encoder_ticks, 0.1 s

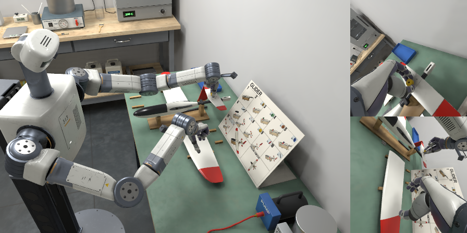R joints 66 4 -60 77 55 -68 -27, 616 122 118, 34 -6 -94, 15 99 -1, 64, tips 15 7 125, 23 86 125, 6 86 125, -10 40 66, -21 39 60. L joints 66 31 -32 53 4 -106 81, 676 491 140, 2 3 -100, -1 -100 -3, 15, tips 15 -32 124, 23 -61 125, 6 -62 125, -10 -43 56, -22 -42 51. Torso joints 705. Base. Camera 600 -806 1000, -8 78 -62, 100 9 -1
2797,2093,1361,2920,2679,1276,1737,64,15,7,125,23,86,125,6,86,125,-10,40,66,-21,39,60,2801,2396,1681,2656,2092,840,2971,15,15,-32,124,23,-61,125,6,-62,125,-10,-43,56,-22,-42,51,705,0,0,2048

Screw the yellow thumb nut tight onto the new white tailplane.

2797,2093,1361,2920,2679,1276,1737,64,15,7,125,23,86,125,6,86,125,-10,40,66,-21,39,59,2799,2397,1682,2658,2092,840,2971,0,15,-42,121,23,-58,124,6,-55,123,-11,-43,56,-22,-42,51,705,0,0,2048
